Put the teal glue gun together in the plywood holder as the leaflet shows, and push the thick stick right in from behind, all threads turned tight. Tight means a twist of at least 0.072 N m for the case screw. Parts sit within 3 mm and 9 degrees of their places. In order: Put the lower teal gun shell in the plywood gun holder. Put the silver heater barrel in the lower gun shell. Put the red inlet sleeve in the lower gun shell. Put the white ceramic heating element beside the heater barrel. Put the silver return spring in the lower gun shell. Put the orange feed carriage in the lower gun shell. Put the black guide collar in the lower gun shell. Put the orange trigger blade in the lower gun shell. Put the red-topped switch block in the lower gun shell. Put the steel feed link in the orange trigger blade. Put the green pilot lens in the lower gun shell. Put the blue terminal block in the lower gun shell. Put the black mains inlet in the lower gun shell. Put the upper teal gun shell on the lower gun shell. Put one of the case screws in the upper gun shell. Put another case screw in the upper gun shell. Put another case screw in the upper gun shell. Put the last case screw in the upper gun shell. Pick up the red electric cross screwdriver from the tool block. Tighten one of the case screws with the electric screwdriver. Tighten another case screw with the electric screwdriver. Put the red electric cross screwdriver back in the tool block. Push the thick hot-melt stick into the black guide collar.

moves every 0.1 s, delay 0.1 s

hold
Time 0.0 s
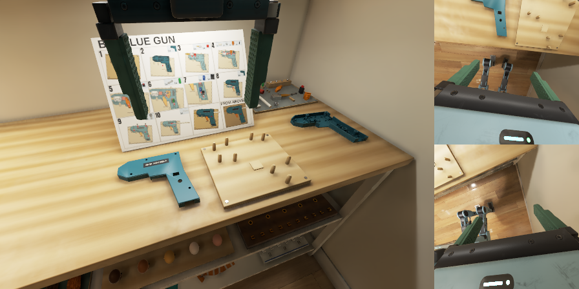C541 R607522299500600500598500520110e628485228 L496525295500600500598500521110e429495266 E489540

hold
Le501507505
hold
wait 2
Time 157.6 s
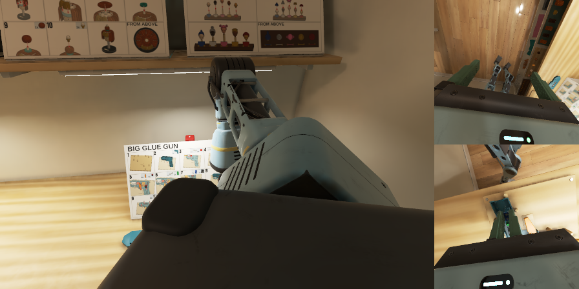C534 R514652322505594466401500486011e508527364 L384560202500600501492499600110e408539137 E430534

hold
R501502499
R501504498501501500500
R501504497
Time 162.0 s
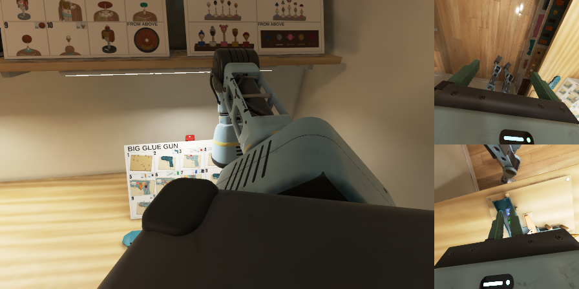C534 R516645325503595467400500490028e515518362 L384560202500600501492499600110e409539137 E430534

R518493549503512500500
R520499557503514500500
R521501561504515499500
R521501563504515499500
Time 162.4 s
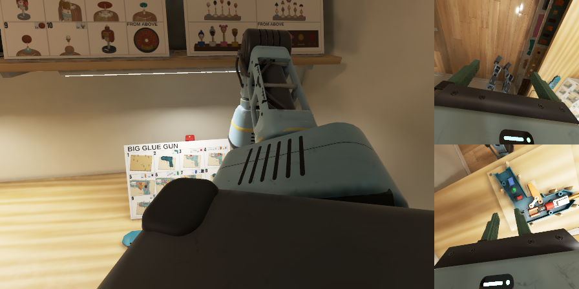C534 R524642347497596472400499510033e531513361 L384560202500600501492499600110e408539137 E430534

R521500564504515499500
R521501564504515499500
R521501564505516498500
R519502564505516498500
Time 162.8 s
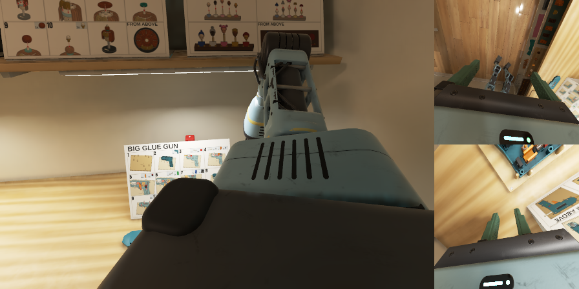C534 R533642376492597479405499533033e538517362 L384560202500600501492499600110e408539137 E430534

R511503565505517498500
R503505565504517498500
R495507562504517497500
R488509557504516497500
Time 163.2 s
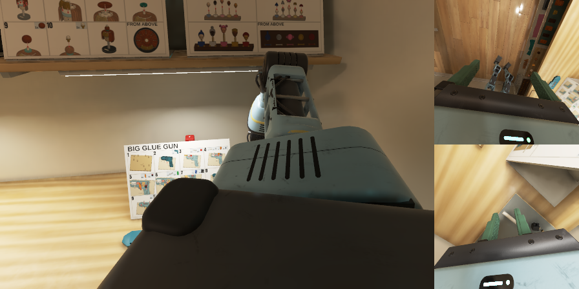C534 R536644404490599487417499556033e538530366 L384560202500600501492499600110e408539137 E430534

R487510547504514497500
R490510535503511497500
R494512520502506499500
R498513509502503500500
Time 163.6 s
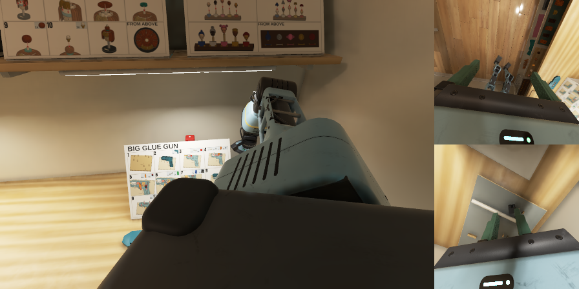C534 R531648422492599492429500571033e538544368 L384560202500600501492499600110e409539137 E430534

R499509503
hold
hold
hold
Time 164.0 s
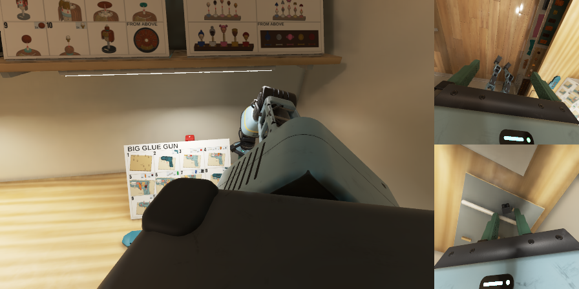C534 R531651424492599493430499572033e539547368 L384560202500600501492499600110e408539137 E430534

R500507499500501499493
R499514499501502499500
R500516499e498511500
R500512500
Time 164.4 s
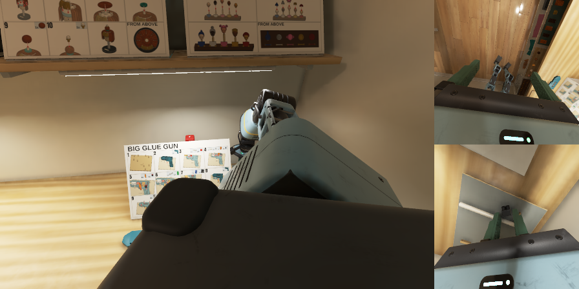C534 R530656423492600494431499573026e539550368 L384560202500600501492499600110e408539137 E430534

R500507500
hold
hold
R500500500500500500489
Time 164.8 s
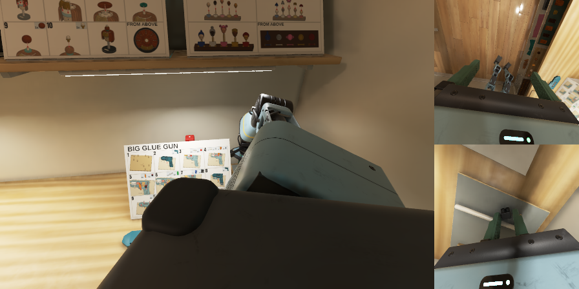C534 R530658423492600494431499573026e538552369 L384560202500600501492499600110e408539137 E430534

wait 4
R500500500500500500495
hold
hold
R500491500
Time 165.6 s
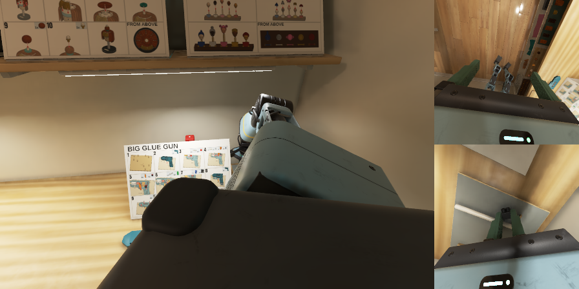C534 R530658423492600494431499573018e538552369 L384560202500600501492499600110e408539137 E430534

R499482499e496481501
R499478495500498500500e491473501
R502477492500496500500e492470499
R506479487499494500500
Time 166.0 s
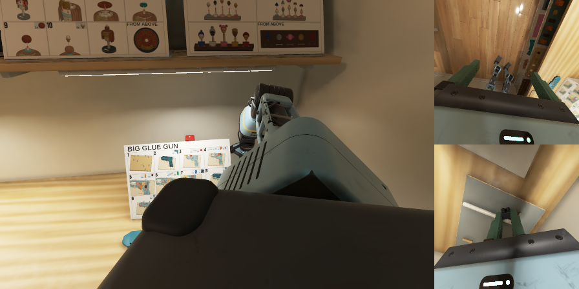C534 R531649421492600495429498571018e536541368 L384560202500600500492500600110e409539137 E430534

R511485475499489500500
R515492461499483500500
R515493451500478500500
R511492445500476499500
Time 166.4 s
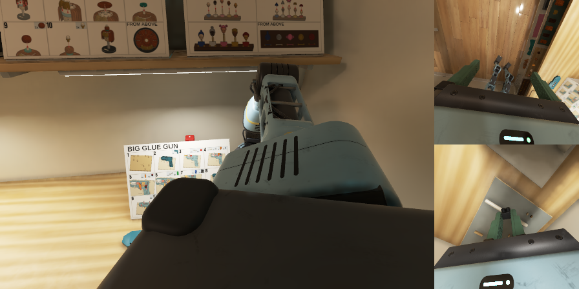C534 R536644406494600493415498552018e537526365 L384560202500600500491500600110e408539137 E430534

R500489442499476499500
R487486444499477500500
R475484448499479500500
R468484450499480500500
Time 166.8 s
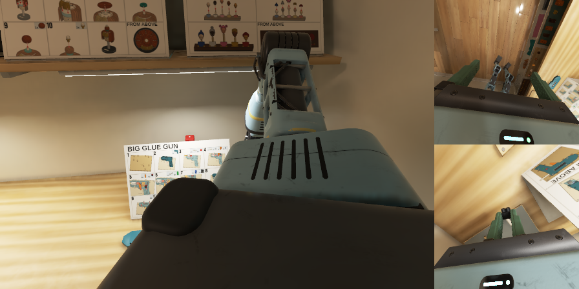C534 R532638382498600492402499520018e534511359 L384560202500600500492500600110e408539137 E430534

R465485451499481500500
R464487452500483500500
R463493452500485500500
R462500452499488500500
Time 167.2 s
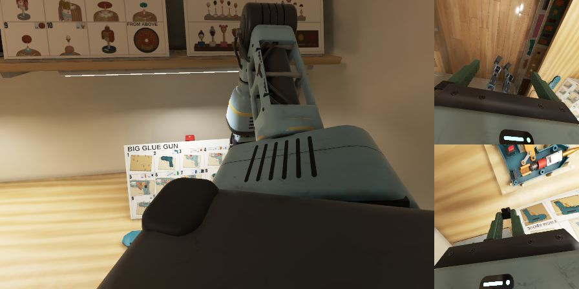C534 R517633360500600492400500493018e519502354 L384560202500600500491500600110e408539137 E430534

R461508454499490500500
R461513457500492500500
R463516460500495500500
R466517463499496501500
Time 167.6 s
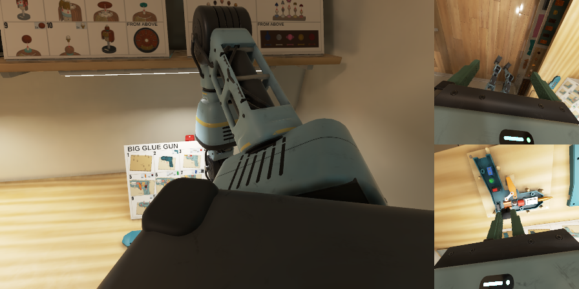C534 R500638340502600492402501480018e496507350 L384560202500600500492500600110e408539137 E430534

R471515470499497501500e474519499
R478512478500498501500e488516503 Le499502501
R487512486e493514505
R493510493e497512505
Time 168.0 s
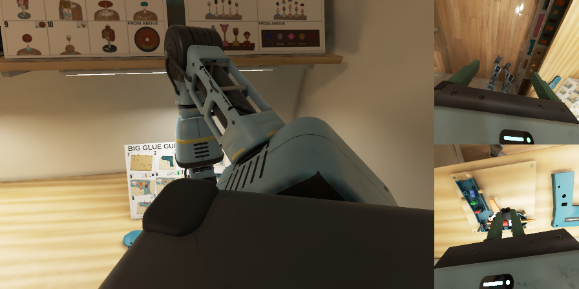C534 R491643330502600492403500477018e488514350 L384559202500600501492499600110e408539137 E430534

hold
R499501500
hold
hold
B498499499
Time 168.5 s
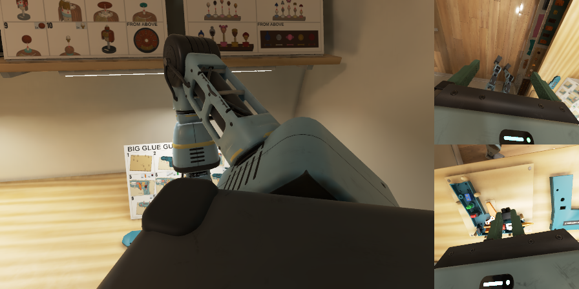C534 R490645329502600492403500477018e487516351 L383560202500600501491499600110e408540137 E430534

B489494492
B475488481
B463483472
B460481470
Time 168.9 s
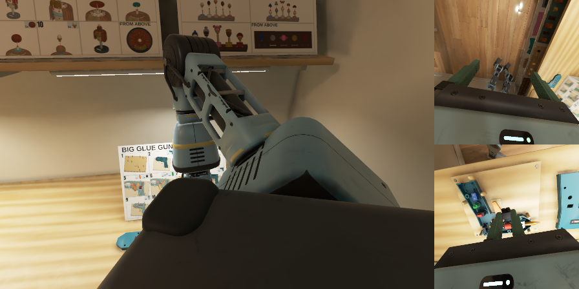C533 R491645329503600492403501477018e493516351 L384561202501600501492499600110e411540139 E430533

B465483474
B478489483
hold
hold
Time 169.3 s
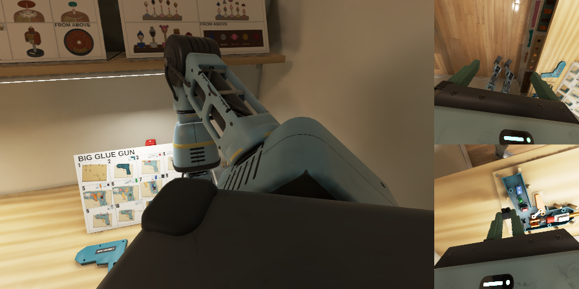C534 R489645329501600492403499477018e486516351 L383559202499600500491500600110e407540137 E430534

hold
hold
hold
hold
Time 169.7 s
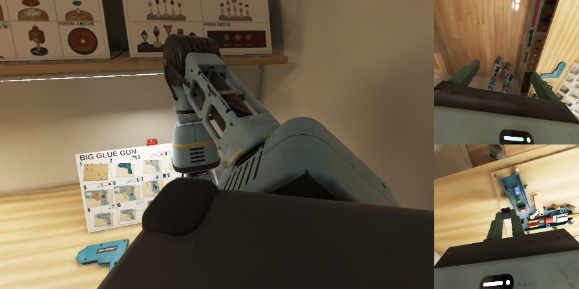C534 R490645329502600492403500477018e488516351 L383560202500600501492499600110e408540137 E430534

hold
hold
hold
hold
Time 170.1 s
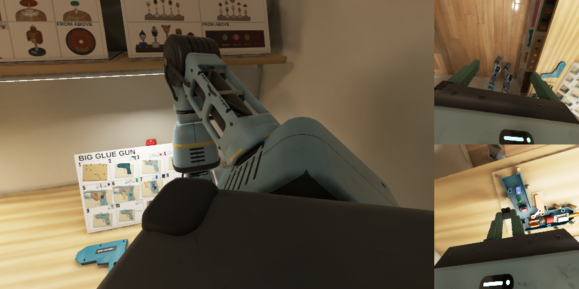C534 R490645329502600492403500477018e488516351 L384560202500600501492499600110e409540137 E430534

R491500499e497500498
R482501497e494500497
R480501493e493501497
R484500489e499505501
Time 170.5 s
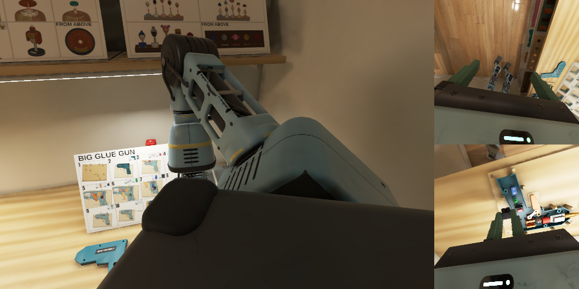C534 R485645328502600492403500477018e485516350 L384560202500600501491500600110e408540137 E430534

R494500482500499501500e510508511
R506501475e521518520
R511507473e525531526
R510512476e523538524
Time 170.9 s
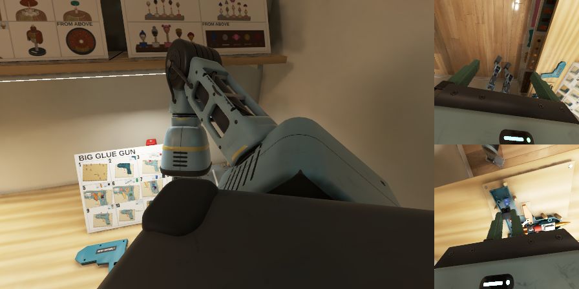C534 R484646319502600492403500476018e492524357 L383560202500600501492499600110e408539137 E430534

R507515485e513534516
R502512494e505520507
R501509499e500511502
Re501502501
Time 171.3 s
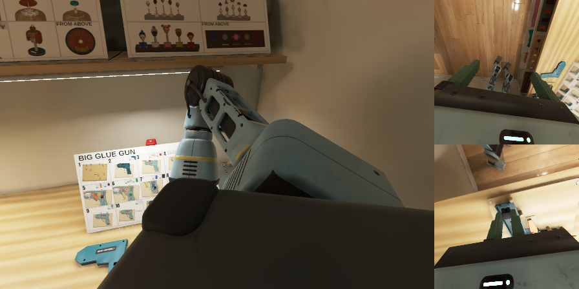C534 R487652313502600492403500476018e495535361 L384560202500600500492500600110e408539137 E430534

hold
hold
R500500499
R502502499
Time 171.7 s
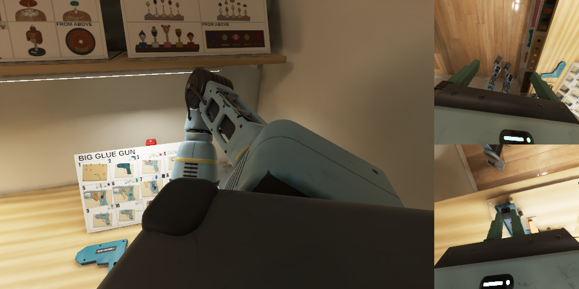C534 R486652314502600492403500476018e495535361 L383560202500600501491499600110e408540137 E430534

R503503498
R503504498
R502505498
R501505500
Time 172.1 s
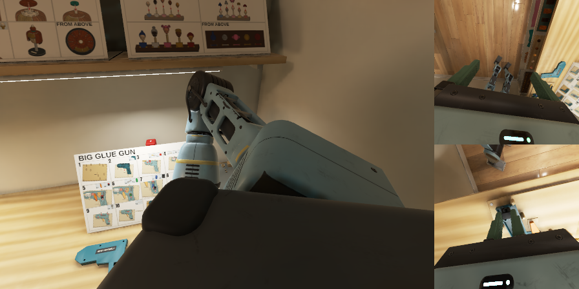C534 R488654313502600492403500476018e495538362 L383560202500600501492499600110e408540137 E430534

R500504500
R500504500
R500504501
R500500500
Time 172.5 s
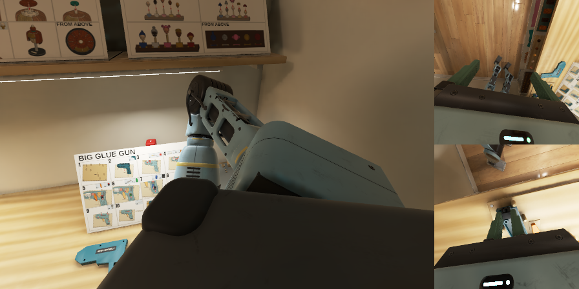C534 R488655313502600492403500476018e495539362 L383560202500600501492499600110e408540137 E430534

hold
hold
hold
hold
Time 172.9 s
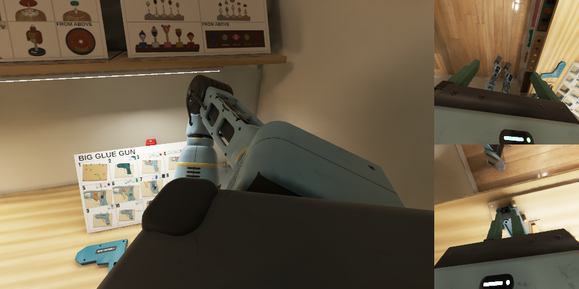C534 R488655313502600492403500476018e495539362 L384560202500600501492499600110e408540137 E430534

hold
R499500501
R498501501
hold
R499501500
hold
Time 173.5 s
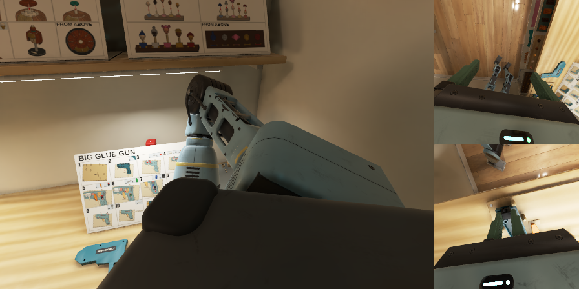C534 R487655313502600492403500476018e495539362 L383560202500600501492499600110e408540137 E430534

hold
R500501499
hold
R501501499
hold
R502501500
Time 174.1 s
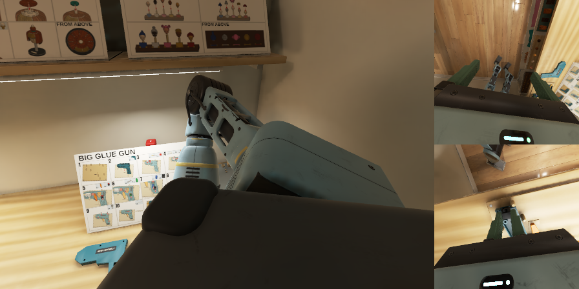C534 R487655313501600492403499476018e495539362 L383560202500600501492499600110e408540137 E430534

R501501501
hold
R500500501
R499500501
